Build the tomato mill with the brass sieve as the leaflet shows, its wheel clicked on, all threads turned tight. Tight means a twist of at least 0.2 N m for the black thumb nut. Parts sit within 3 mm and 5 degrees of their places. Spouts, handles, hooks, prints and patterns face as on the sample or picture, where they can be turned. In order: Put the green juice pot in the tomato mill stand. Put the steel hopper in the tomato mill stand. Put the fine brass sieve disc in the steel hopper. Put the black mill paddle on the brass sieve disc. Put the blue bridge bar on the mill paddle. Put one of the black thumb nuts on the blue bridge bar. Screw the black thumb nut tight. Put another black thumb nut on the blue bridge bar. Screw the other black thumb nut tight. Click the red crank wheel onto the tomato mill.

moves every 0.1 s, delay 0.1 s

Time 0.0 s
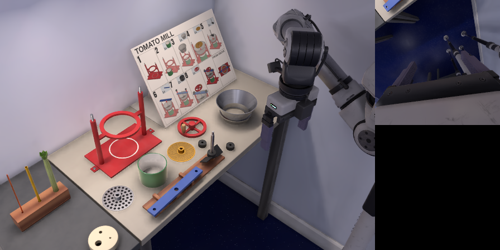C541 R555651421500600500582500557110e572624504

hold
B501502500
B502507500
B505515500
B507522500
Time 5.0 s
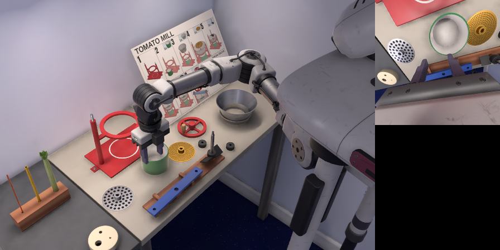C541 R471717468500600500571500570049e547663518

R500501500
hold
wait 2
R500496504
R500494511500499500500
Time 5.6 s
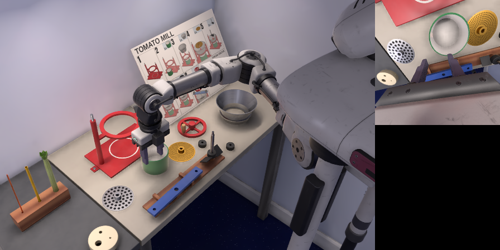C541 R471718468500600500571500570049e547663518

R500495521500497500500
R500499528500496500500
R500501526
R500503519501498500500
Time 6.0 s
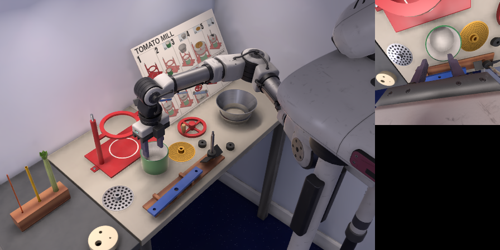C541 R471716476500600500569500573049e551663519

R500504510
R500505505500499500500
R500504502
R500503500
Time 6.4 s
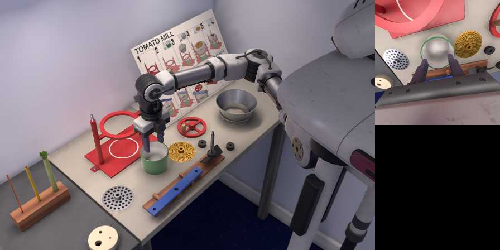C541 R471718481500600500567500574049e553664520

hold
hold
hold
R500504500
R500510500
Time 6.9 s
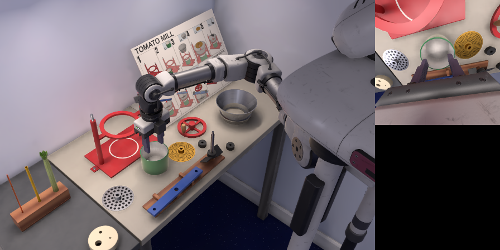C541 R471718481500600500567500574049e553664520

R500517500
R500522500
R500519500500499500500
R500514500500499500518
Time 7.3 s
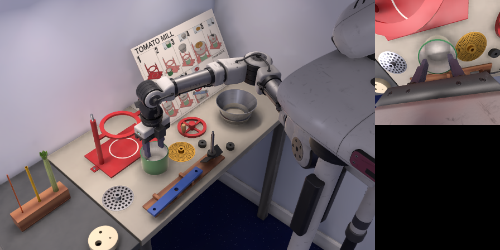C541 R471726481500600500567500574049e553668520

R500507500
R500504500
hold
R500502500
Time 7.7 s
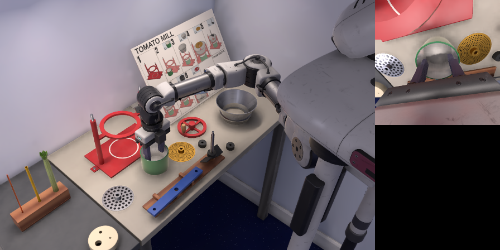C541 R471729481500600500566500575049e553669520

hold
hold
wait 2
R500495500
R500487500
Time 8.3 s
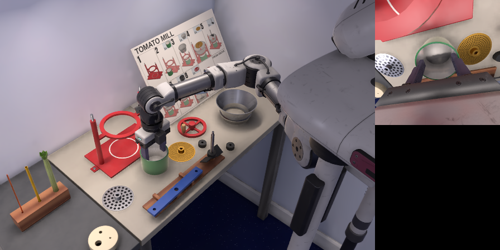C541 R471729481500600500566500575065e553669520

R501473499
R501461499e499483499
R500451499e498479498
R497448499
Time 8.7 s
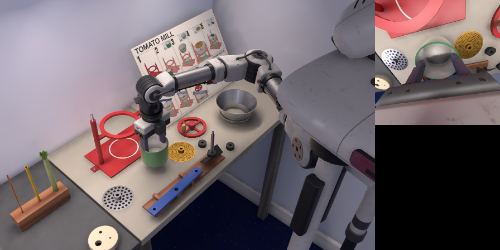C541 R471716481500600500566500575065e553664520

R489450503
R481454509
R471464517e482473488
R464473523e477472484
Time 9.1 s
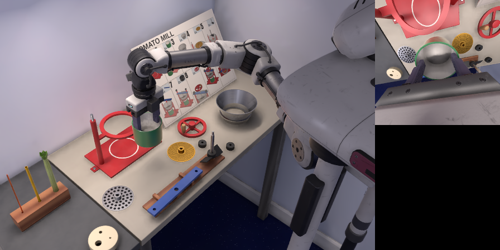C541 R465696484500600500566500575065e549654517

R460480528
R460486529
R466494526
R473499521
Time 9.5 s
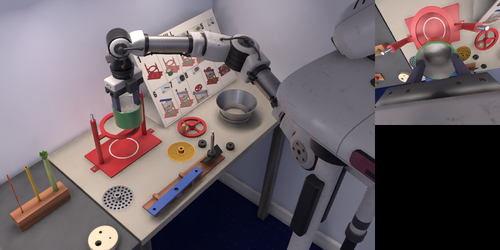C541 R447688496501600500566500575065e535647509

R482504515
R489507509
R495508505
R498506501
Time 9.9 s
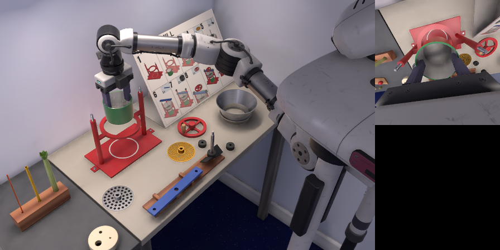C541 R442690500500600500566500575065e531648506

R500504500
R500503500
hold
hold
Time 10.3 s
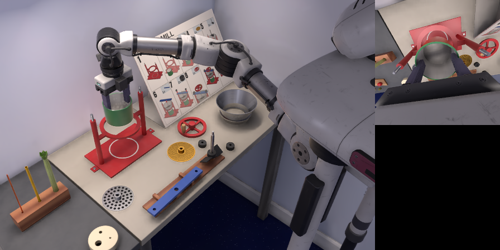C541 R442692500500600500566500575065e531649506

hold
R500506500
R500515501
R500528501
R500537500
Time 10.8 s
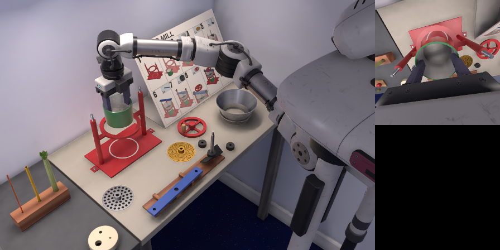C541 R442695500500600500566500575065e531650507

R500543500
R500545501
R500542501
R500538500
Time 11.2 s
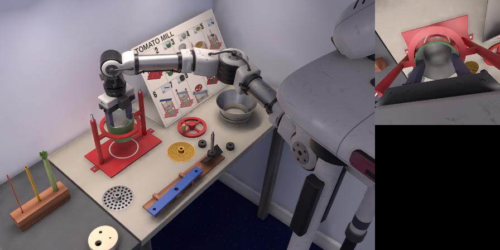C541 R442715501500600500566500575065e532661509

R500527499
R500518500
R500511500
R500509500
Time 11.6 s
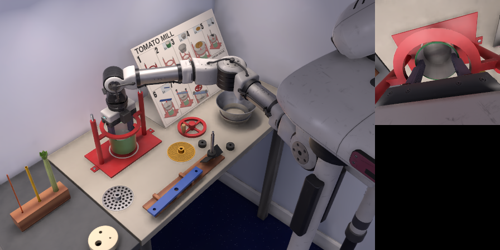C541 R441726500500600500566500575065e532666510

R500505500
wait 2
R500502500500500500490
R500502500500500500490
R500502500500500500490
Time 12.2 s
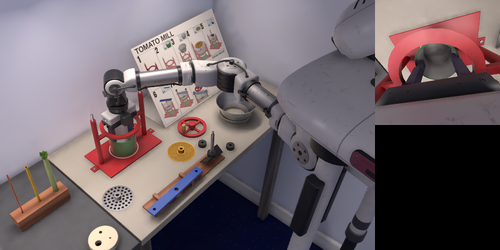C541 R441727500500600500566500575065e532666510

hold
R500502500500500500490
R500500500500500500494
hold
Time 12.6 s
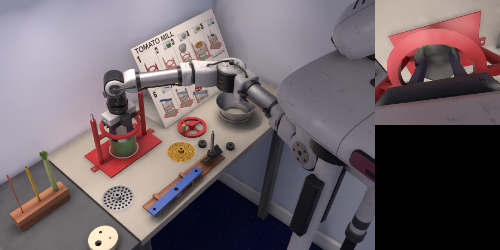C541 R441727500500600500566500575049e532666510

hold
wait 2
R500493500
R500485500
R500472500
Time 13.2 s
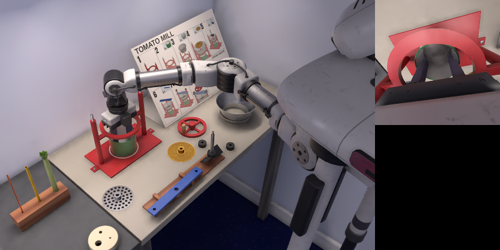C541 R441727500500600500566500575049e532666510

R501460500500500500514
R506453500
R513453502
R528465505500501500500
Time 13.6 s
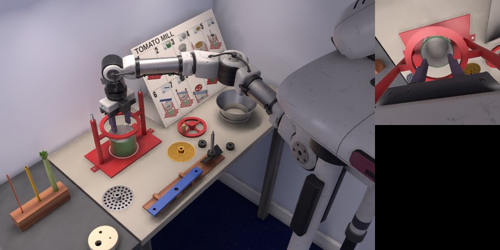C541 R442711501500600500566500575049e533658509

R543479508
R552491513
R553496515500501499500
R553501516
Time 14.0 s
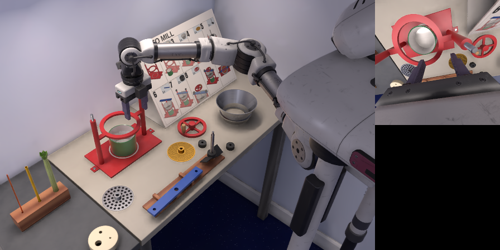C541 R458701504500600501567500574063e548652516

R552503517500501500500
R552504519499501500500
R551505520
R551506521500501499500
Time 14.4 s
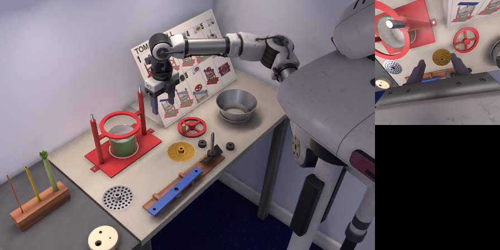C541 R483702512500600500568500573063e575653523

R550506521500501499500
R550506522
R549506524500501500500
R549507525500502500500
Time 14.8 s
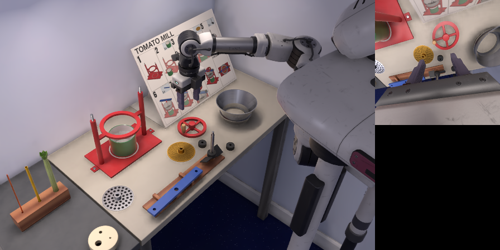C541 R501704520500600500569500572063e592655523

R548508525
R548509526
R547509527500501499500
R545510529
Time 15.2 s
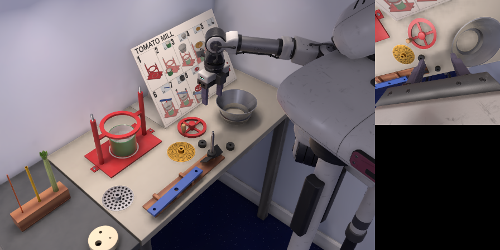C541 R522707531500600500570500571063e611658518

R543511530
R536512527500501500500e524511489
R527512522e517511492
R517512516
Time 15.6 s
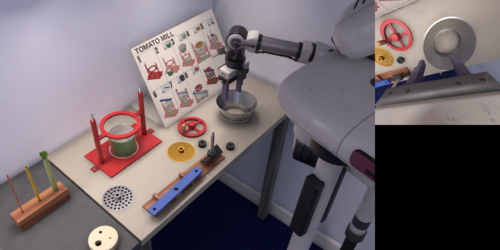C541 R541712544500600500571500570063e626663512

R509512510
R503509505
R500507502
R500505500
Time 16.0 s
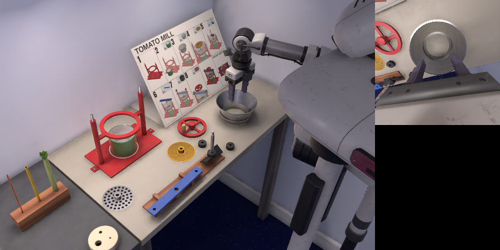C541 R544716548500600500571500570063e627665512

R500503500
R500501500
hold
hold
R499507501
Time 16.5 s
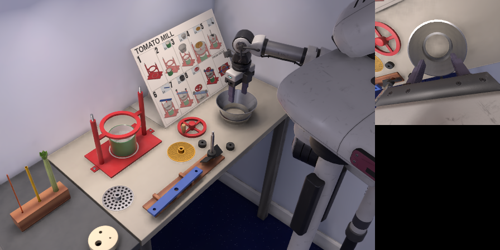C541 R544718548500600500571500570063e627665512

R499514501
R499523501
R500529501500499499500
R500533501
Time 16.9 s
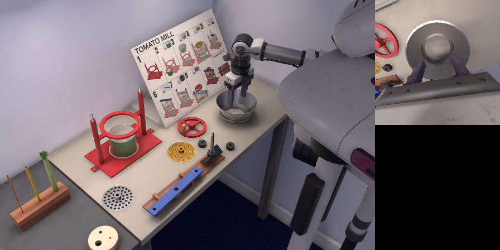C541 R544725549500600500571500570063e627670512

R500532500500500500500
R500526500
R500519500500500500521
R500510500
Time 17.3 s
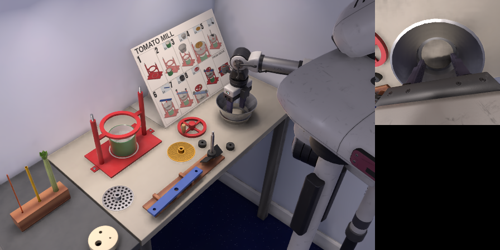C541 R544736549500600500571500570063e626674512

R500504500
R500502500
R500502500
hold
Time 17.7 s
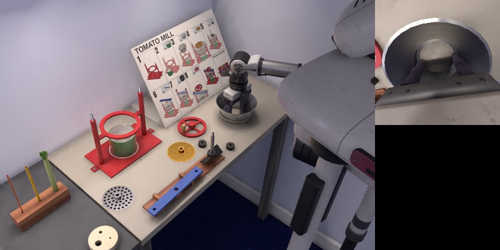C541 R544739549501600500571500571077e626675512

hold
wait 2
R500494500
R501486498
R502474491e506492497
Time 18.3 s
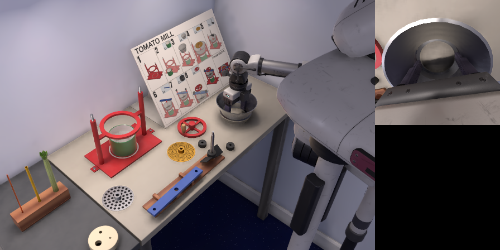C541 R544738549501600500571500571082e626675512

R502465482e510487495
R499463471
R495465462500499500500
R487468457
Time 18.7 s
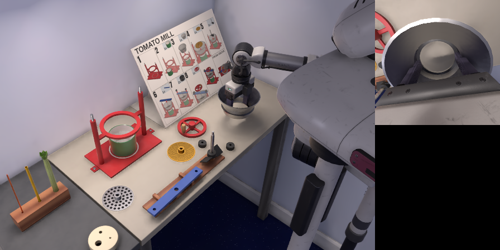C541 R543722537500600500570499571082e630668510

R480472457
R473475459
R467477462499499500500
R463478465
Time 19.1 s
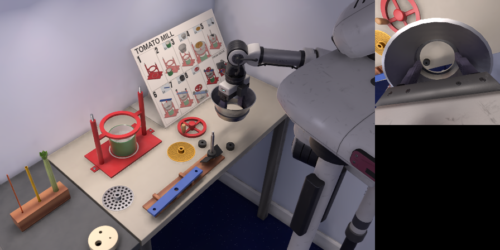C541 R535713522501600500570499571082e626663512

R460478468500499500500
R457479471
R454481474
R452483477499499501500
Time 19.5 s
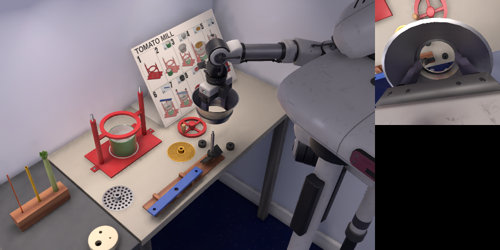C541 R518704509501600501569499572082e610656519

R452483479
R451484483500499500500
R449485485
R448487488500499501500
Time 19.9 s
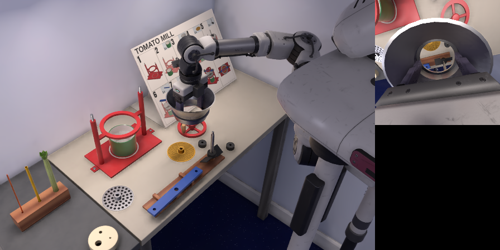C541 R495697500501600500568499573082e581649522

R448488491500499501500
R447490494
R446492496
R446495500501499500500
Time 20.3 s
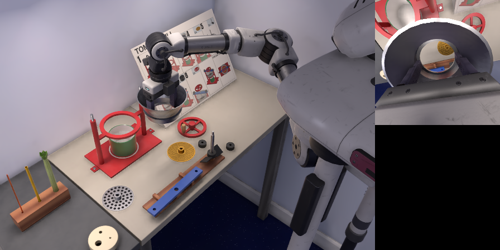C541 R475693497501600500568499573082e565647520

R446498503
R447503506500499501500
R449507509
R459513511
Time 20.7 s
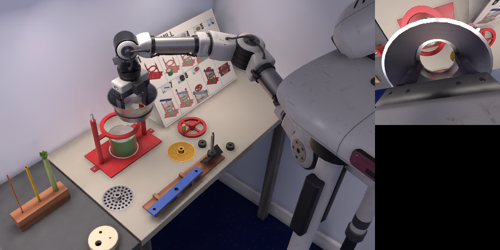C541 R452693498501600500567499574082e543647513

R470518510
R483518507
R493515505501499500500
R498511503
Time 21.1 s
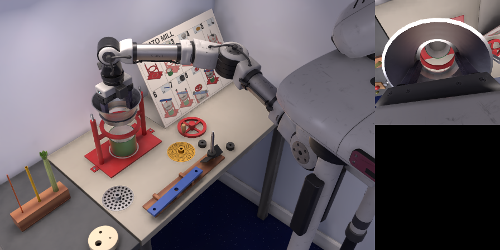C541 R441700500501600500567499574082e531651507

R500507501
R500504500
R501502501
hold
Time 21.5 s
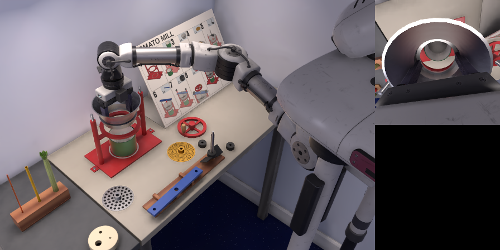C541 R441703501501600500566499575082e530653507

hold
R500499500
hold
R500500500
R500503500
R501507500
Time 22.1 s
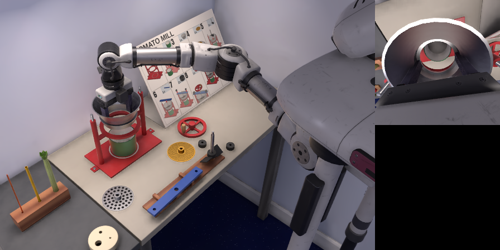C541 R441704501501600500566499575082e530653507

R501510500
R501510500
R500509499
R500507499
